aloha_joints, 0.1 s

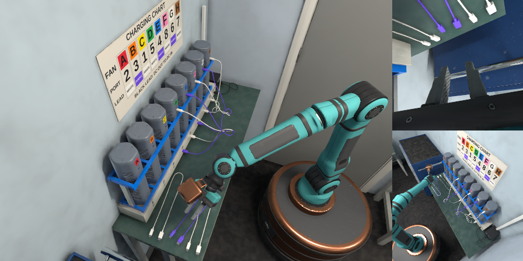R joints -48 4 108 48 28 -64, 517 624 915, 20 75 -64, -97 24 -2, 26. Camera 308 947 1833, 33 -57 -75, -87 -50 0
[-0.838, 0.076, 1.891, 0.833, 0.494, -1.114, 0.23]

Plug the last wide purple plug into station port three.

[-0.831, 0.168, 1.904, 1.127, 0.529, -1.470, 0.23]
